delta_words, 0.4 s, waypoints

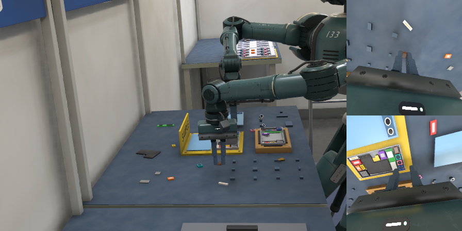R 176 532 1660, 0 100 -1, 15 1 99, 29. L 90 543 1322, 0 100 0, -100 0 6, 11. Base. Camera 592, -2 29 96, 100 9 0

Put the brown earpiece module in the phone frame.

R left 87 down 6 away 64 tipaway 0 L right 57 up 7 away 95 cw 27 close 3 B500500500
